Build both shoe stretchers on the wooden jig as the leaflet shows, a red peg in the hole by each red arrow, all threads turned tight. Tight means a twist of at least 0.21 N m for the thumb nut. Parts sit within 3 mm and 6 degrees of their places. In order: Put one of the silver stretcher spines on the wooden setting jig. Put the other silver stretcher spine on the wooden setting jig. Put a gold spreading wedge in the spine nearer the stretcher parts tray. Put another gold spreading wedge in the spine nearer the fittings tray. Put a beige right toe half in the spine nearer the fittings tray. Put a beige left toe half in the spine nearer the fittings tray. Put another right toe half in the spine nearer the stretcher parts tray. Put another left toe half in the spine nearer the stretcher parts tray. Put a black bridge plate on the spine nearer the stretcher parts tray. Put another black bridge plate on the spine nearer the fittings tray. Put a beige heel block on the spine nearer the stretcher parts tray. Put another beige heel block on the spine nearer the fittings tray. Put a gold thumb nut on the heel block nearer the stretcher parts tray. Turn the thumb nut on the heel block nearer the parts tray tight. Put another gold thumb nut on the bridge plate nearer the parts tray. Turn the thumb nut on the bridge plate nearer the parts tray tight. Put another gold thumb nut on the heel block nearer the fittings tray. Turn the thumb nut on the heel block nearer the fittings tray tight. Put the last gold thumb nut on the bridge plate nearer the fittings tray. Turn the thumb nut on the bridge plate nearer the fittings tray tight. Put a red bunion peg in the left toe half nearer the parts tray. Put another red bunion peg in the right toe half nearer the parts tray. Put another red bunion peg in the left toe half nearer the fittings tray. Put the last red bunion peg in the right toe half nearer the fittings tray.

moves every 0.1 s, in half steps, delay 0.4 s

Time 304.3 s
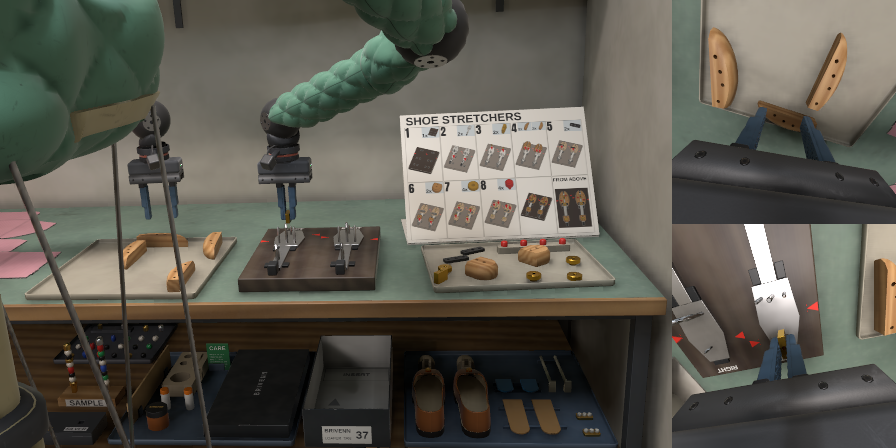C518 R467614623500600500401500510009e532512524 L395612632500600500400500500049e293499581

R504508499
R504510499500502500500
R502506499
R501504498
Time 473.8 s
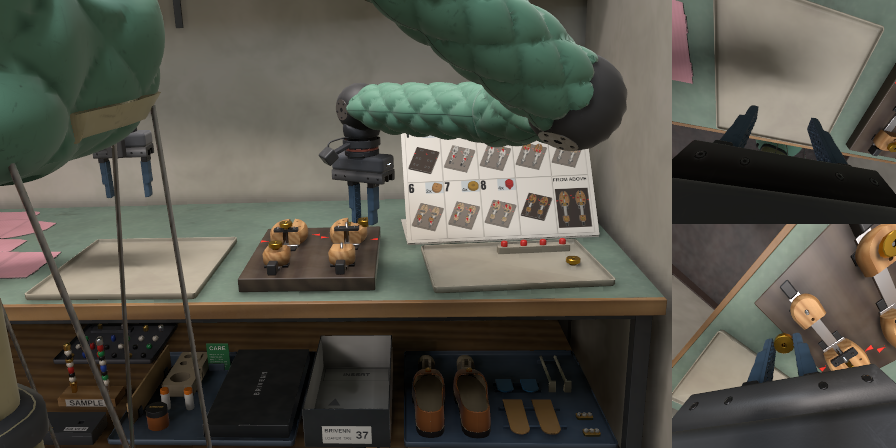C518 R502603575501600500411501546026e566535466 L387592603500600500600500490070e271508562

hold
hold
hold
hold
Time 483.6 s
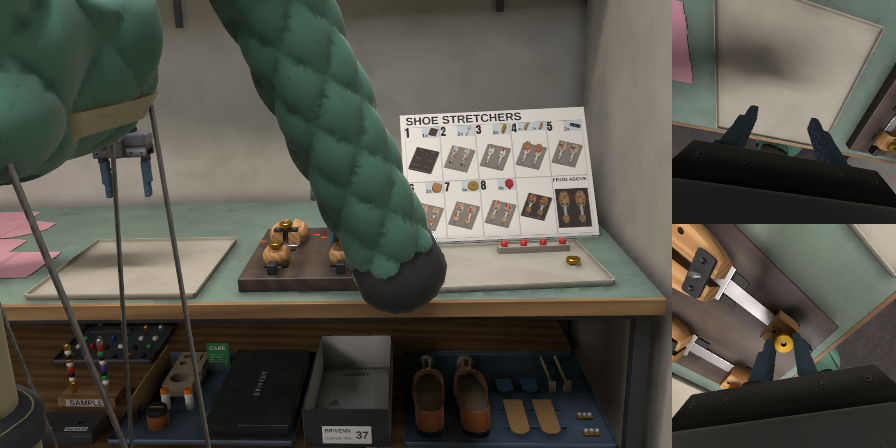C518 R495614575500600500558500419025e506583452 L387592603500600500600500490070e271508563

R501500498502618499500e383506528
R501500498500616500500
R501500498500610500500e411494530
R501500498500598500500e456496519
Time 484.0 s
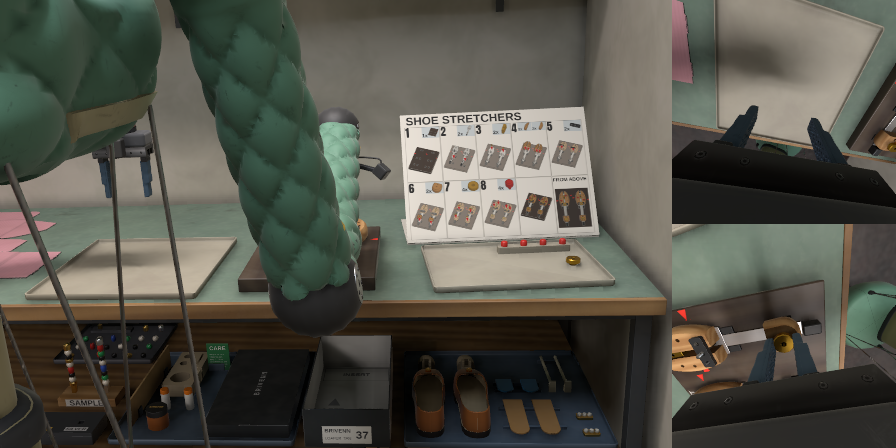C518 R495614576500600500473500404025e480588453 L387592603500600500600500491070e271508563

R501500498500582500500e482496516
R501500496500558500500e499498511
R501500496500534500500e509498508
R501500498500514500500
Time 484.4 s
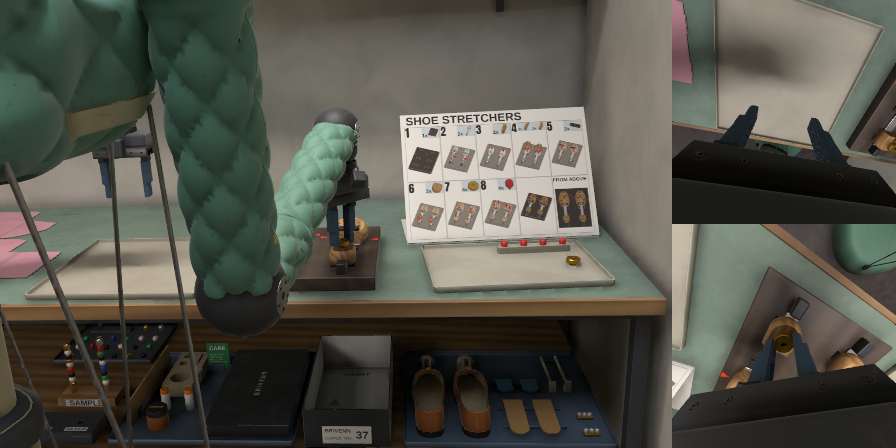C518 R495614576500600500411500454025e462588457 L387592603500600500600500490070e272508563

hold
hold
R499500498500498500510
R499500498500498500509
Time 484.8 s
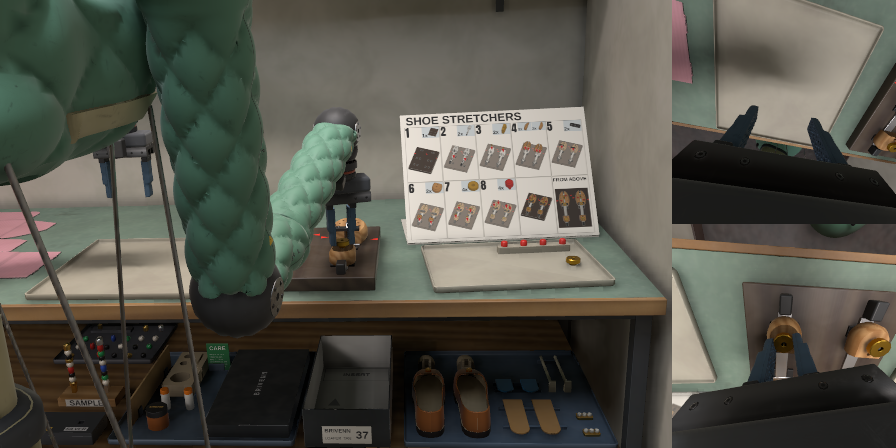C518 R495614575500600500402500482025e462588457 L388592603500600500600500490070e271508563

hold
hold
R502494499500474500500
R502494499500426500500e579500494
R501496498502394499500
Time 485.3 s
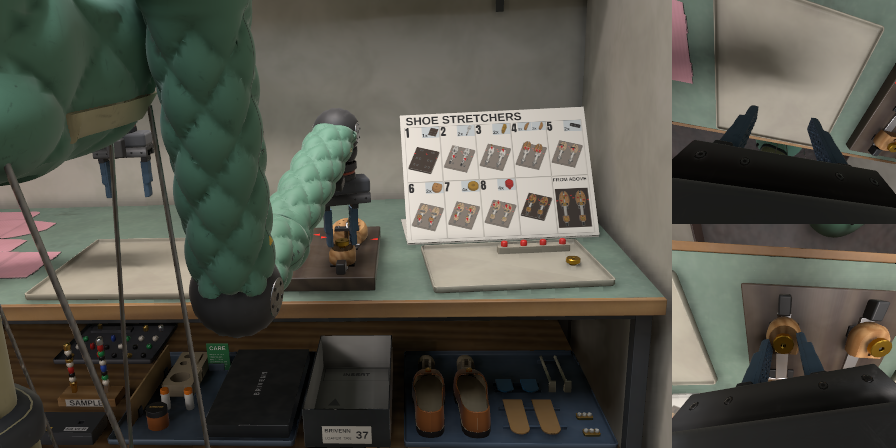C518 R495614575500600500402500482034e461588457 L387592603500600500600500490070e271508563

R503500495500382500500e624490489
R501498498500380500500
R501496498501382502500e621476502
R499498498499380502500
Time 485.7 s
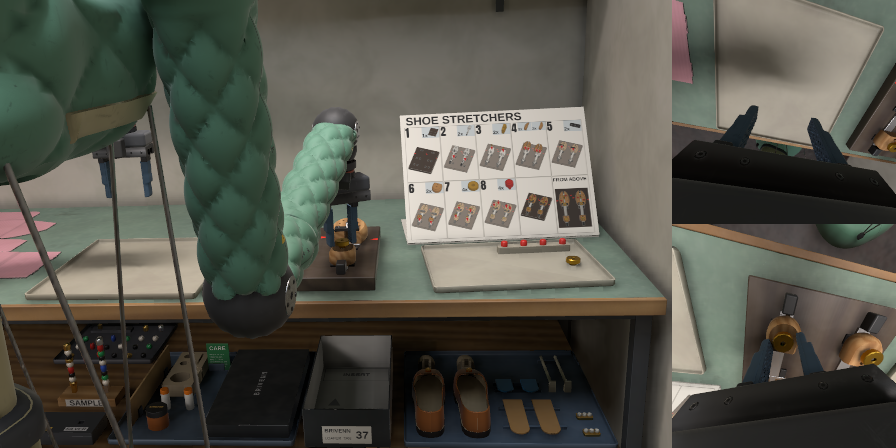C518 R495614576501600500414500448034e475589454 L387592603500600500600500490070e271508563

R501496498499378502500
R501496498501380502500
R501496498501382502500e603452518
R501496498499382502500
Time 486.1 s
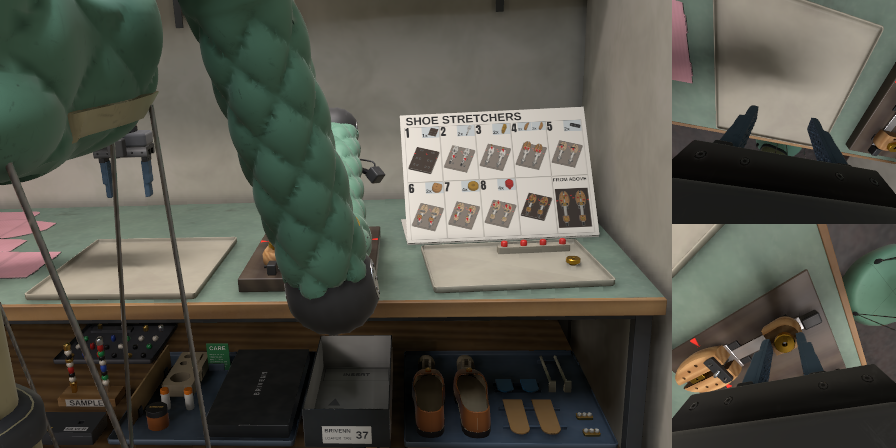C518 R495614575501600500486500401034e501584451 L388592603500600500600500490070e271508563

R501496498499380502500
R499496498501378502500
R499496498501382502500
R501496498500382500500
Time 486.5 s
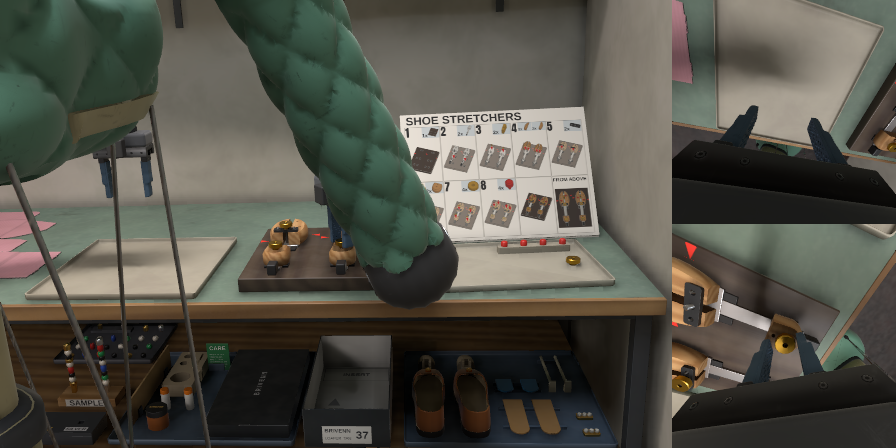C518 R495614576501600500568499427034e524575453 L387592603500600500600500490070e271508563

R499496498500382500500
R499496498499382502500
R501496498499382502500
R501496498501382502500
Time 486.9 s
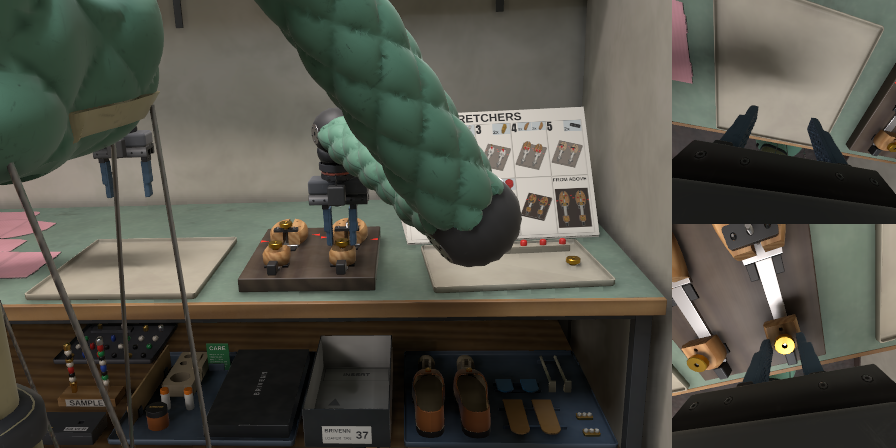C518 R495614575501600500600499509034e541563457 L387592603500600500600500490070e271508563

R501496498500382500500
R501496498500382500500
R499496498500382500500
R501496498500384500500
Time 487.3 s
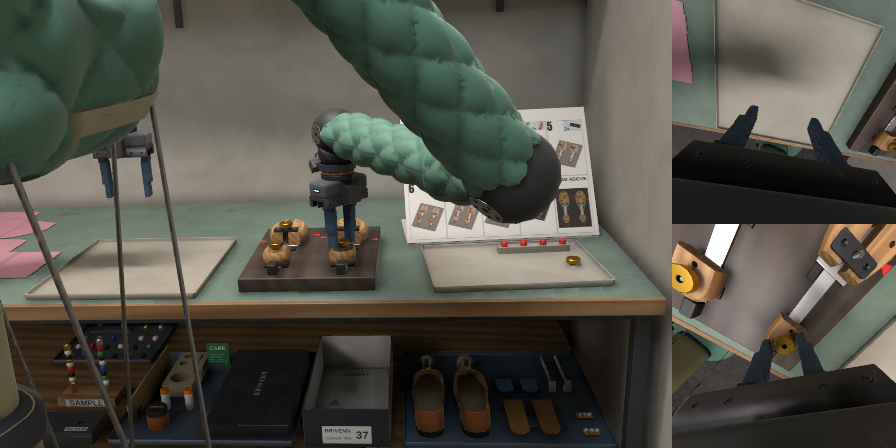C518 R495614575500600500556500583034e552552462 L387592603500600500600500490070e271508563

R501496498499382502500
R499496498499400502500
R501496498500430500500
R501498498500466500466
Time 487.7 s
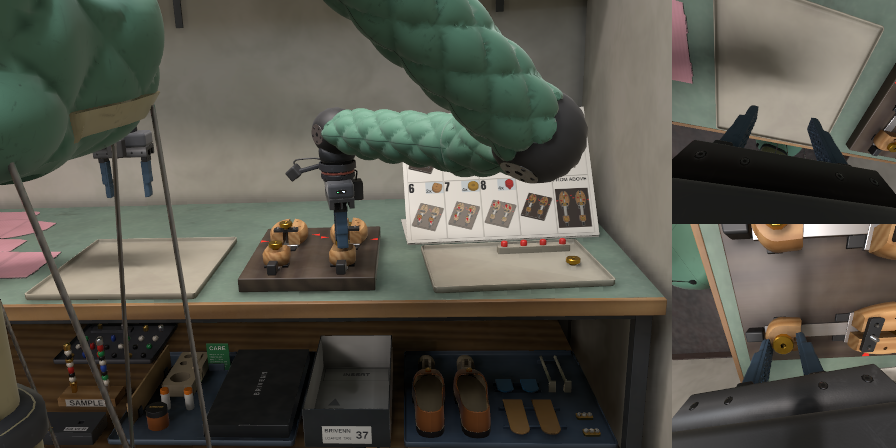C518 R495614575501600500470500595034e560541468 L387592603500600500600500490070e271508562

R501496498500488500500
hold
hold
R501498496501526502500
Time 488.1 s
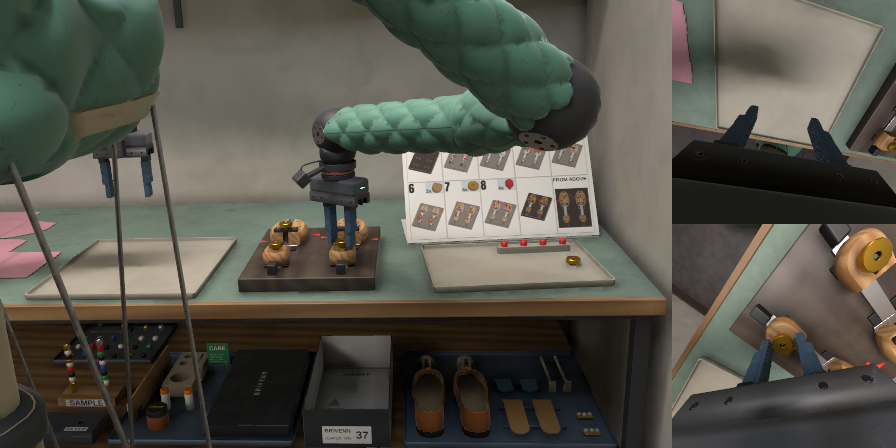C518 R495614576501600500419500559034e563535471 L387592603500600500600500490070e271508562

R501498496500574500500
R499500498500606500500
R499500498502616499500
R499500498502622499500
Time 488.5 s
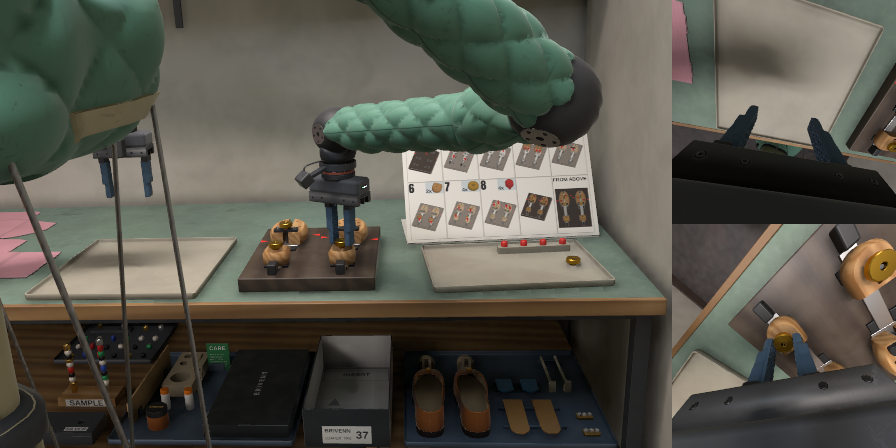C518 R495614576500600500419500559025e563536471 L387592603500600500600500490070e271508562

R499500498501618502500
R499500498501618502500
R499500498502618499500
R499500498502618499500
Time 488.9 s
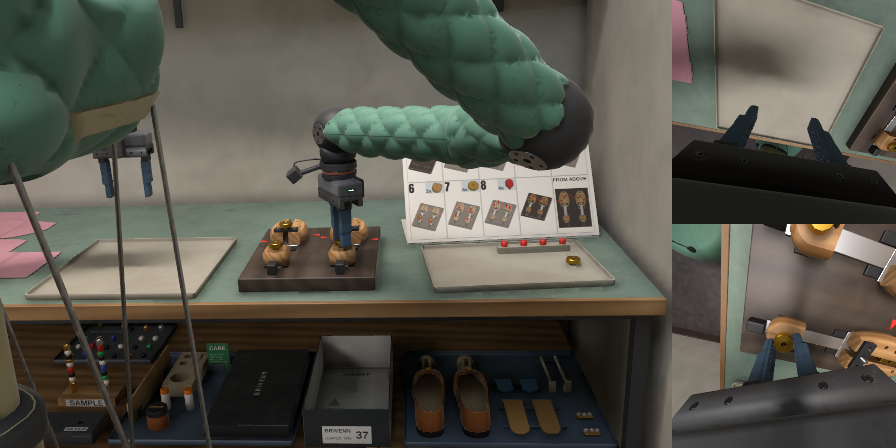C518 R495614575501600500484500599025e557545466 L387592603500600500600500490070e271508562

R499500498500616500500
R500500500500618500500
R500500500502620499500
R500500500502620499500
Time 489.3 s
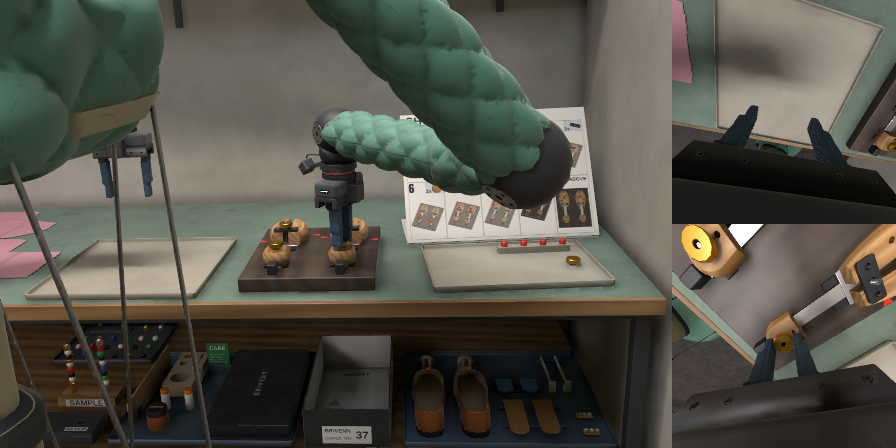C518 R495614575501600500567500574025e548556460 L387592603500600500600500490070e271508562

R500500500502618499500
R500500500502618499500
R500500500500618500500e414546498
R500500500500620500500
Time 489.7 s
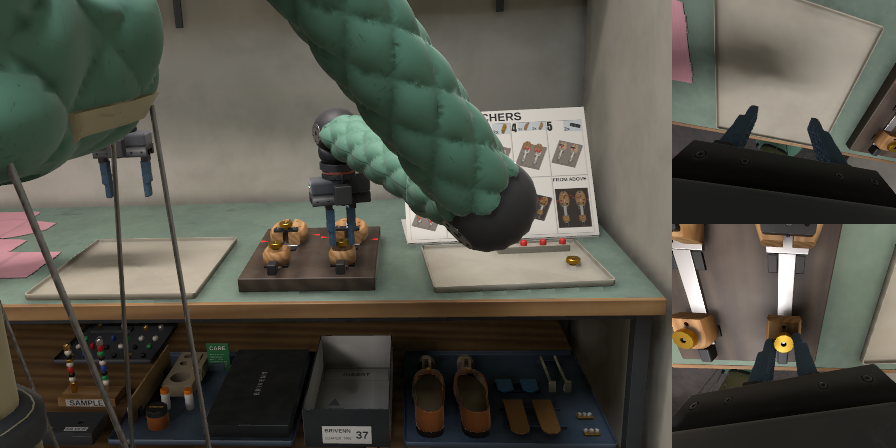C518 R495614575500600500600500495025e535568455 L387592603500600500600500490070e271508563

R500500500502618499500
R502500499502618499500
R502500499502620499500e388534510
R501500498500618500500
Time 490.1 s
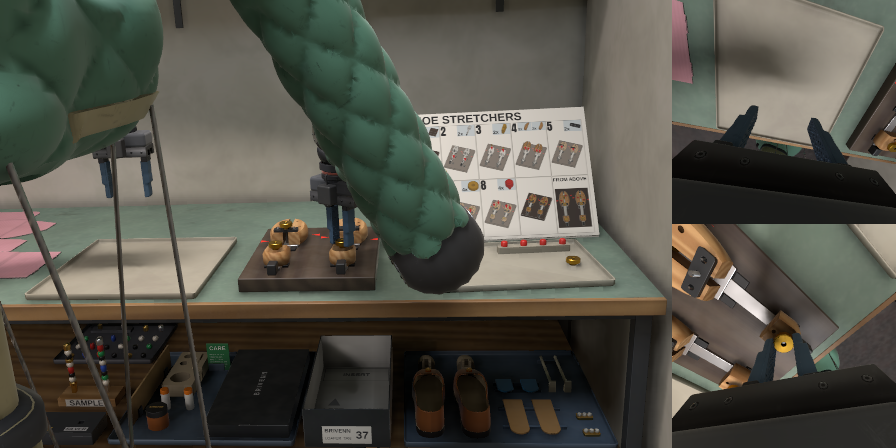C518 R495614575500600500558500419025e516579452 L387592603500600500600500491070e271508563

R501500498500618500500e383520520
R501500498502620499500
R501500498502618499500e381504526
R501500496500598500500
